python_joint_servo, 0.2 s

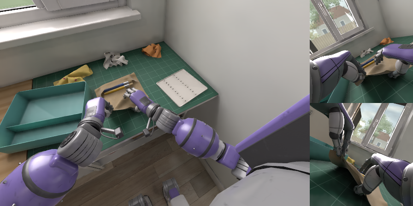R joints 20 24 -30 115 -17 -22 43, 484 -43 37, 58 34 -74, 73 19 66, 50, tips 15 14 124, 21 79 125, 4 79 125, -13 80 122. L joints 49 39 -60 132 -13 -72 72, 451 44 82, 39 -20 -90, -91 5 -41, 0, tips 13 -43 124, 22 -50 126, 5 -51 125, -13 -47 122. Torso joints 430. Base. Head -23 56. Camera 152 -28 500, 51 -22 -83, -40 -92 0
right.servo_j([0.354, 0.418, -0.518, 2.006, -0.296, -0.385, 0.755])
right.gripper.move(0.050)
right.move_thumb(0.015, 0.014, 0.124)
right.move_index(0.021, 0.079, 0.125)
right.move_middle(0.004, 0.079, 0.125)
right.move_ring(-0.013, 0.080, 0.122)
left.servo_j([0.849, 0.675, -1.051, 2.310, -0.231, -1.265, 1.260])
left.gripper.move(0.000)
left.move_thumb(0.013, -0.043, 0.124)
left.move_index(0.022, -0.050, 0.126)
left.move_middle(0.005, -0.051, 0.125)
left.move_ring(-0.013, -0.047, 0.122)
torso.move(0.430)
base.move(0.000, 0.000, 0.000)
head.move(-0.409, 0.983)

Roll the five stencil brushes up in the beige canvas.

right.servo_j([0.366, 0.467, -0.521, 2.008, -0.301, -0.391, 0.801])
left.servo_j([0.847, 0.676, -1.052, 2.308, -0.233, -1.262, 1.262])
left.move_thumb(0.020, -0.076, 0.106)
left.move_index(0.018, -0.030, 0.116)
left.move_middle(0.005, -0.042, 0.120)
